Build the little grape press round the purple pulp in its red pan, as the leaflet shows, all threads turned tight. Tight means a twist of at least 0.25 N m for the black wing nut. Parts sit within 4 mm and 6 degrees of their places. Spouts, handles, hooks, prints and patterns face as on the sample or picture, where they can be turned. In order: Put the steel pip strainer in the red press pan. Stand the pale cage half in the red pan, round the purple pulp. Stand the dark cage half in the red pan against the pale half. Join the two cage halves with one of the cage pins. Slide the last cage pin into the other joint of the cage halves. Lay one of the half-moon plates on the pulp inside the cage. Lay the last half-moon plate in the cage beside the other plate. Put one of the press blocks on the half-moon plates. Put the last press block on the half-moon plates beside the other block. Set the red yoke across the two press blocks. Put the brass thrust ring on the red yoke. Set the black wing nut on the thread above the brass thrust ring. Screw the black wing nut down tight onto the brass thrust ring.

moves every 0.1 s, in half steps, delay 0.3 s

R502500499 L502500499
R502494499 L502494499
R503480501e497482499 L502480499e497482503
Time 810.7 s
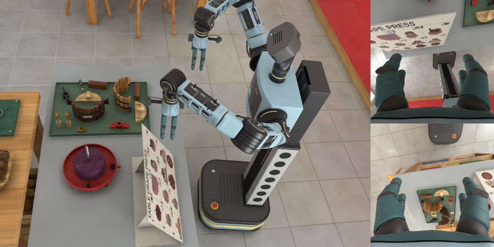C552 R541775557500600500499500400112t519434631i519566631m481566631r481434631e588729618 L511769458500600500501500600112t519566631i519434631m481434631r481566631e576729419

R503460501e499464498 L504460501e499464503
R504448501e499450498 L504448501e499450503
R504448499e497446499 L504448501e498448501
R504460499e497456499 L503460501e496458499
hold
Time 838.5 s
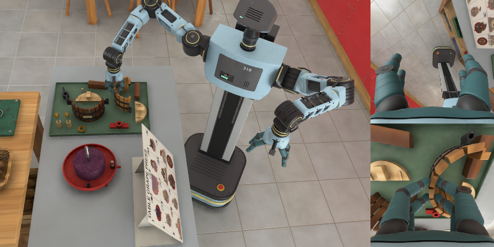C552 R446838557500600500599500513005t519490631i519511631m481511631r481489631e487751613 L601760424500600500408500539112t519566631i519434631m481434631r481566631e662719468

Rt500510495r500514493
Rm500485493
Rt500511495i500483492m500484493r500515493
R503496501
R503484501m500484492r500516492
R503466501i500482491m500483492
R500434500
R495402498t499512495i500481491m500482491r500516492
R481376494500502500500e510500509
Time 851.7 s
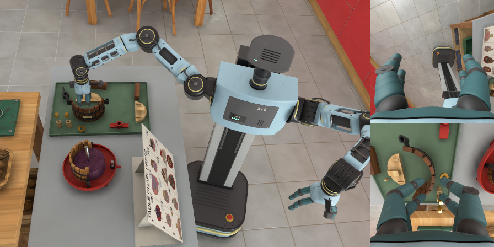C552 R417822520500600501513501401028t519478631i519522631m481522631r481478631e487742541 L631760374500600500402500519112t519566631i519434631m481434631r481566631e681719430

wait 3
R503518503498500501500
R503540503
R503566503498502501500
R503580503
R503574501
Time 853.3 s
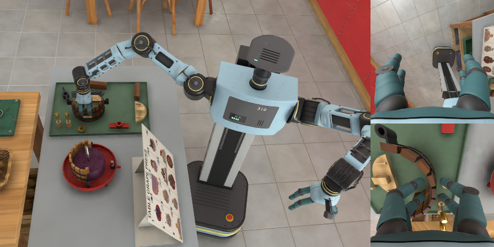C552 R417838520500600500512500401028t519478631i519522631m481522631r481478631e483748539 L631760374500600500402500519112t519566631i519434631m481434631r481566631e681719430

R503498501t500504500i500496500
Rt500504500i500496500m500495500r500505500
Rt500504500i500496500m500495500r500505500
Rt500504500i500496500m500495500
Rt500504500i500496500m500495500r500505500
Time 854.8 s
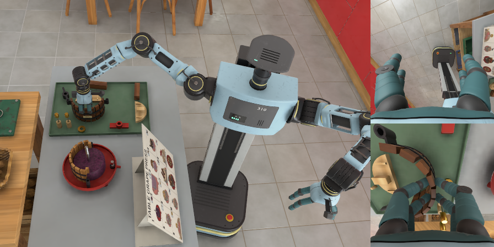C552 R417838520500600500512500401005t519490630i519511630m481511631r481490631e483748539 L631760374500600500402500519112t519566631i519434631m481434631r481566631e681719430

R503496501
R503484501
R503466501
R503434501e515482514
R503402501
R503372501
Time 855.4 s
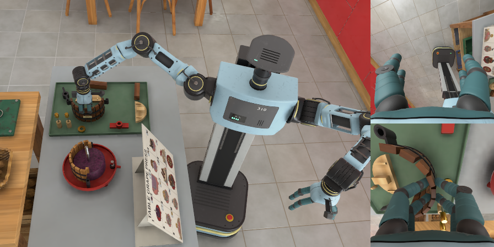C552 R417837520500600500512500401005t518490630i519511630m481511631r481490631e484747539 L631760374500600500402500519112t519566631i519434631m481434631r481566631e681719430

R503354501
R506346498499498498500
R508346493499494498500e522458503
R516348479500484500500
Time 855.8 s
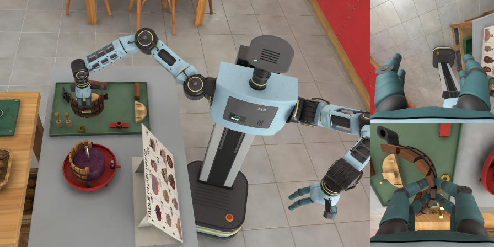C552 R417822520500600500512500401005t518489630i519510630m481511631r481490631e488741542 L631760374500600500402500519112t519566631i519434631m481434631r481566631e681719430

R525356462500474500500
R537372438502458499500
R550392414502442499500
R559422398503430501500
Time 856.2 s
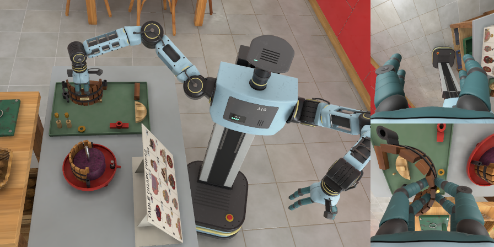C552 R418798518500600500516500401005t518489630i519510630m481511631r481490631e492734542 L631760374500600500402500519112t519566631i519434631m481434631r481566631e681719430

R566450387503424501500e499490492
R568474382503420501500
R570488380501420502500
R570496380501418502500
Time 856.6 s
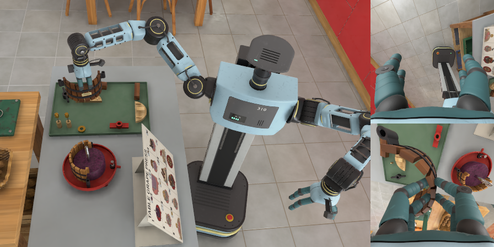C552 R424783507499600501540501409005t518489630i519510630m481511631r481490631e493729541 L631760374500600500402500519112t519566631i519434631m481434631r481566631e681719430

R570500380501418502500
R570504380501418502500
R570514382501418502500
R569534384499420503500
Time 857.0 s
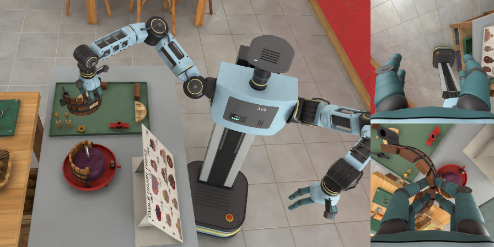C552 R435780486497600502579504438005t518489630i519510630m481511631r481490631e491729538 L631760374500600500402500519112t519566631i519434631m481434631r481566631e681719430

R567558389498424501500
R558590405498436501500
R547612424498448501500
R532624448498464501500
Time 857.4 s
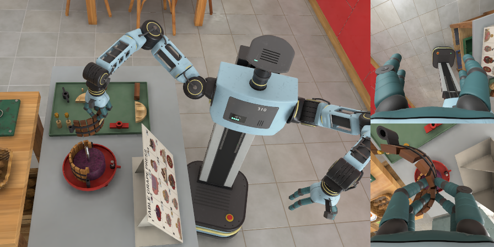C552 R445783467495600502597506478005t518489630i519510630m481511631r481490631e485732532 L631760374500600500402500519112t519566631i519434631m481434631r481566631e681719430

R523620469498478501500t500511495i500484493m500482492r500519490
R514598486e481526483
R509572495
R506540500498498501500
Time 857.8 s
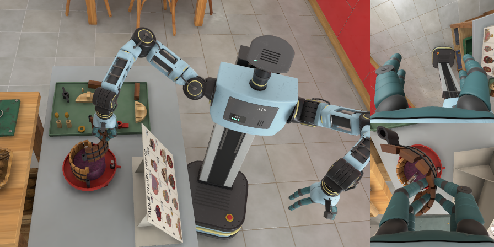C552 R451798455494600501600506504005t518489630i519510630m481511631r481490631e480736527 L631760374500600500402500519112t519566631i519434631m481434631r481566631e681719430

R504518501
hold
hold
hold
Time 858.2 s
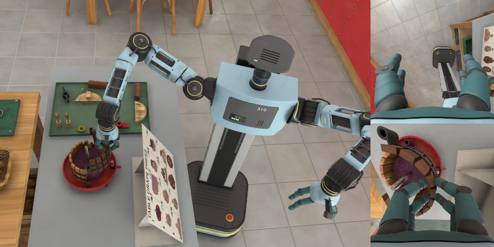C552 R452812453494600500599506508005t518489630i519510630m481511631r481490631e478739525 L631760374500600500402500519112t519566631i519434631m481434631r481566631e682719430

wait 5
R503496503
Rt501511495i499485493m499483492r499520489
hold
hold
R494506500497500503500
R487516500498502505500
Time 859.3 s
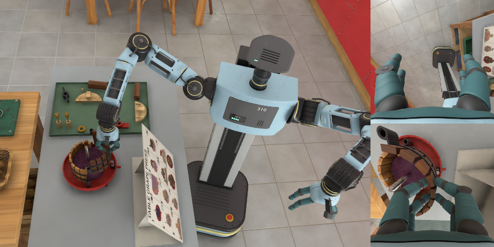C552 R453812453494600500599506509005t519489630i519510630m481511631r481490631e478739525 L631760374500600500402500519112t519566631i519434631m481434631r481566631e681719430

R487534500498502505500
R494546500
R498556501
R501558502
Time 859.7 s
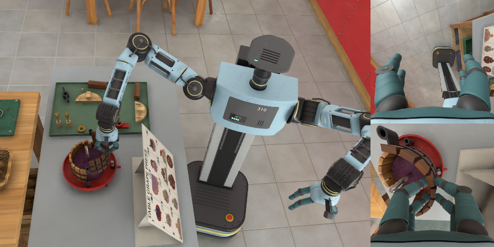C552 R451815453493600499599508508005t519489630i519510630m481511631r481490631e478739524 L631760374500600500402500519112t519566631i519434631m481434631r481566631e681719430

R501558502
R501552502
R499542503
R499530503
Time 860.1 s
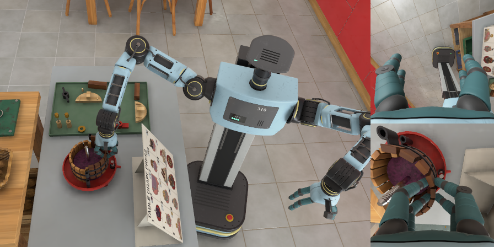C552 R450823453492600499599508508005t519489630i519510630m481511631r481490631e476741523 L631760374500600500402500519112t519566631i519434631m481434631r481566631e681719430

R498518501
hold
hold
hold
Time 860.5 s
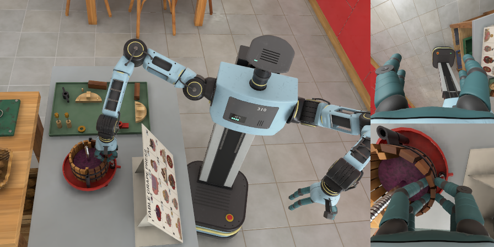C552 R450831453492600499599508508005t519489630i519510630m481511631r481490631e475743520 L631760374500600500402500519112t519566631i519434631m481434631r481566631e681719430

hold
hold
hold
hold
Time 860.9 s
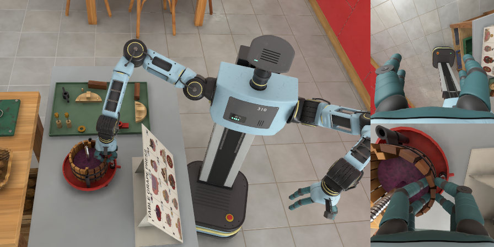C552 R449831453492600498599508508005t519489630i519510630m481511631r481490631e475744520 L631760374500600500402500519112t519566631i519434631m481434631r481566631e681719430

R503498501
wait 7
Rt500508497i500489496m500488495r500514493
Rt500502499i500497499m500496499r500504498
Rt500499500i500501500m500501500r500499500
Rt500497500i500503500m500503500r500497500
Rt500495500i500505500m500506500r500494500
Rt500492500i500509500m500509500r500491500
Rt500492500i500507500m500507500r500492499
Rt500496501m500504500r500496500
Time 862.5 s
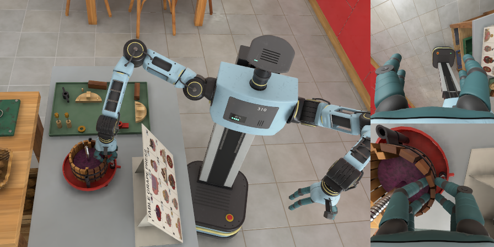C552 R449831453492600498599508508010t519487631i519513631m481513631r481487631e475744520 L631760374500600500402500519112t519566631i519434631m481434631r481566631e681719430

hold
Rt500501500
hold
hold
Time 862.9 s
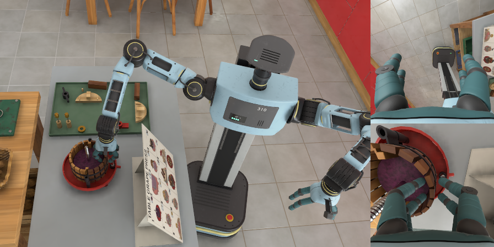C552 R450831453492600498599508508025t519479631i519520631m481520631r481479631e475744520 L631760374500600500402500519112t519566631i519434631m481434631r481566631e681719430

R503480503t500496500i500504500m500504500r500496500
R501456504
R501420508r500497500
R498396518500496500500
R489398546504488499500
R477420578508480497500
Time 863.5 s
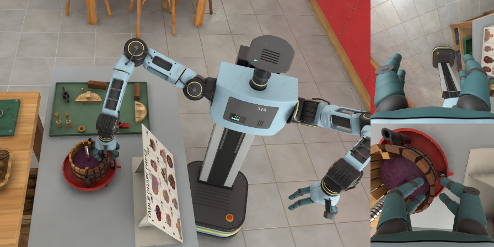C552 R449827453492600498599508507030t519477631i519523631m481523631r481477631e475743521 L631760374500600500402500519112t519566631i519434631m481434631r481566631e681719430

R462452609509472497500
R450476628512466498500e544476557
R436492637513462500500
R427498634515460499500
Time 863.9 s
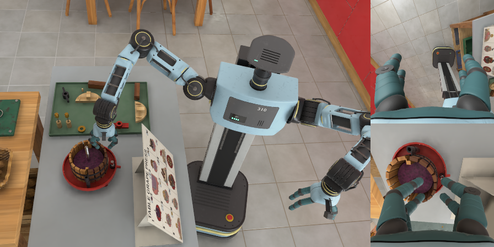C552 R447813461492600500599508514032t519476631i519524631m481524631r481476631e480736527 L631760374500600500402500519112t519566631i519434631m481434631r481566631e681719430

R414500628515460501500
R402500618515460501500
R388498604516460503500
R377500589516460503500
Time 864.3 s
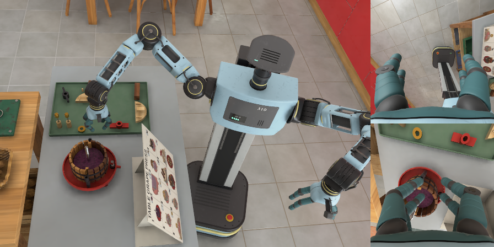C552 R437811482493600504594505535032t519476631i519524631m481524631r481476631e487733536 L631760374500600500402500519112t519566631i519434631m481434631r481566631e681719430

R369510574515460505500
R370526563513462506500
R388552548511468507500
R415572535508476506500
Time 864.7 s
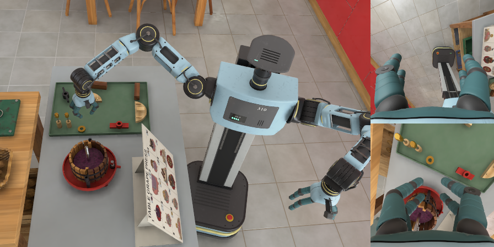C552 R419811498491599510584502555032t519476631i519524631m481524631r481476631e486735536 L631760374500600500402500519112t519566631i519434631m481434631r481566631e681719430

R449574523506486506500
R472562512
R491538505
R499518503
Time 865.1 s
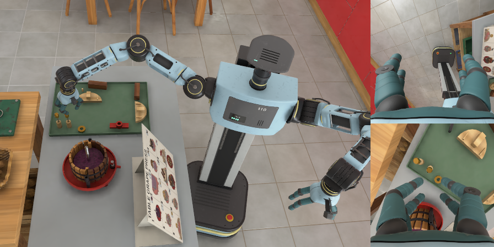C552 R402819506488598513573500568032t519476631i519524631m481524631r481476631e478744528 L631760374500600500402500519112t519566631i519434631m481434631r481566631e681719430

hold
hold
hold
hold
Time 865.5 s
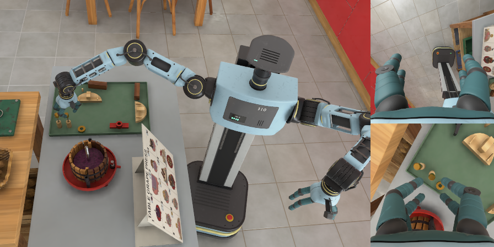C552 R400826507486598514572500569032t519476631i519524631m481524631r481476631e476747525 L631760374500600500402500519112t519566631i519434631m481434631r481566631e682719430

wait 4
R503514501
R504530499502498499500
R504550499
R502558499e491528486
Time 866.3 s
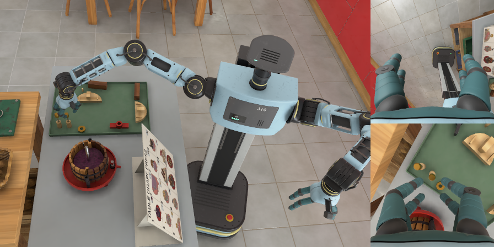C552 R400826507486598514572500569032t519476631i519524631m481524631r481476631e476747525 L631760374500600500402500519112t519566631i519434631m481434631r481566631e681719430

R503554501
R503542501
R503526501
hold
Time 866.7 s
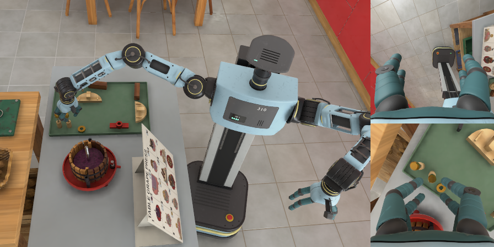C552 R400835507486598515571499570032t519476631i519524631m481524631r481476631e474751523 L631760374500600500402500519112t519566631i519434631m481434631r481566631e681719430

hold
hold
hold
hold
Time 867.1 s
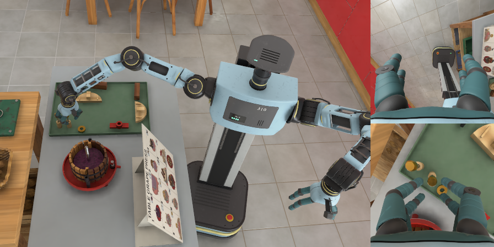C552 R400838507486598515571499570032t519476631i519524631m481524631r481476631e473753522 L631760374500600500402500519112t519566631i519434631m481434631r481566631e682719430

Rt500505500i500496500m500495500r500505500
hold
Rt500505500m500495500r500505500
Rt500505500i500496500m500495500r500505500
Rt500505500i500496501m500495500r500505500
Rt500505500m500495500r500505500
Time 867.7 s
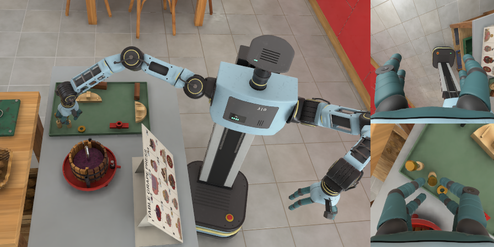C552 R400838507486598515571499570024t519481631i519521631m481520631r481480631e473753522 L631760374500600500402500519112t519566631i519434631m481434631r481566631e681719430

Rt500505500i500496500m500495500r500505500
Rt500505500i500495500m500495500r500505500
Rt500499500i500499500m500495500r500505500
Rt500499500m500495500r500505500
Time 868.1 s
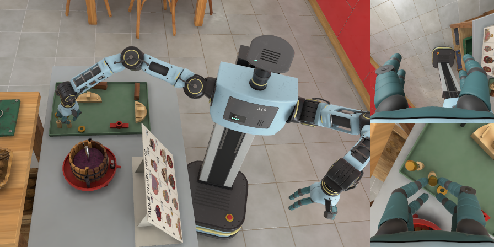C552 R400838507486598515571499570016t519486631i519518632m481514631r481486631e473753522 L631760374500600500402500519112t519566631i519434631m481434631r481566631e681719430

Ri500499499m500495500r500505500
Rm500495500r500505500
Rt500502499i500497499m500499499r500502499
Rt500507497i500489496m500493496r500508496
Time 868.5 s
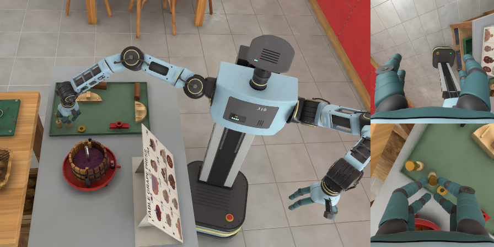C552 R400838507486598515571499570016t519485632i519518632m481509631r481491631e473753522 L631760374500600500402500519112t519566631i519434631m481434631r481566631e681719430

Rt500511495i500482493m500486492r500514492
Rt500513494i500479491m500482490r500517490
hold
Rt500512495
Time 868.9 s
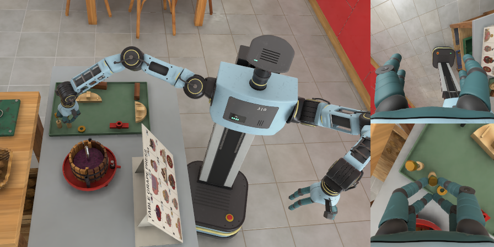C552 R400838507486598515571499570013t519487631i519516631m481506630r481494630e473753522 L631760374500600500402500519112t519566631i519434631m481434631r481566631e681719430

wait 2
R503484501
R503468501
R503442501
R503418501
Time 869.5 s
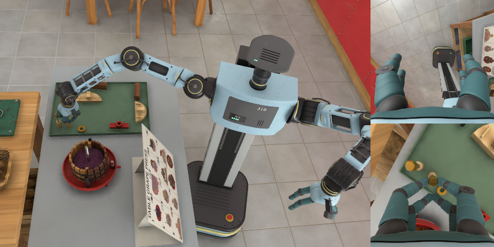C552 R400838506486598515571499570012t519487630i519515631m481506630r481495630e473753522 L631760374500600500402500519112t519566631i519434631m481434631r481566631e681719430

R506394498
R509378488500502500500
R518372466500506500500
R529376443500508500500e510472505
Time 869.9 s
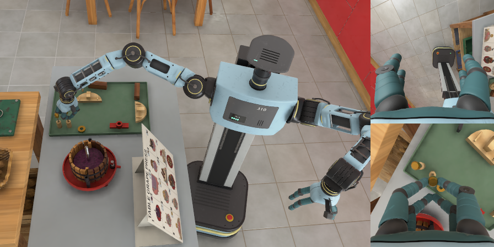C552 R400827506486598515571499570012t519487630i519515631m481506630r481495630e475748525 L631760374500600500402500519112t519566631i519434631m481434631r481566631e681719430

R540396416500512500500
R550416395500516500500
R556444378500518500500
R562466370500520500500
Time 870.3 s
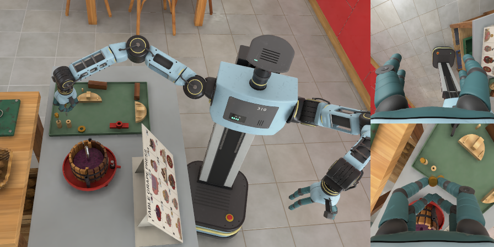C552 R403808499486598516574500567012t519487630i519515631m481506630r481495630e477743527 L631760374500600500402500519112t519566631i519434631m481434631r481566631e681719430

R564482365500520500500
R564492365499520498500
R564496363499520498500
R564498363497520499500
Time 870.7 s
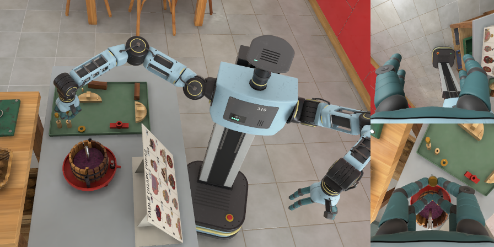C552 R410801481487598518580500560012t519487630i519515631m481506630r481495630e476742523 L631760374500600500402500519112t519566631i519434631m481434631r481566631e681719430

R564500365498522501500
R563502367498522501500e483628381
R565506366499524498500e498596369
R564506365500520500500e509548371
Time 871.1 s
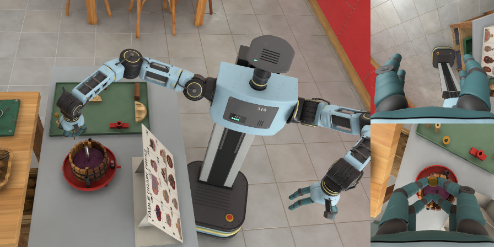C552 R421800456489598519586500551012t519487630i519515631m481506630r481495630e470755509 L631760374500600500402500519112t519566631i519434631m481434631r481566631e681719430

R562510370501518502500e517522381
R555520387499514504500e519514398
R539530420499510503500e517512428
R526532453498506501500
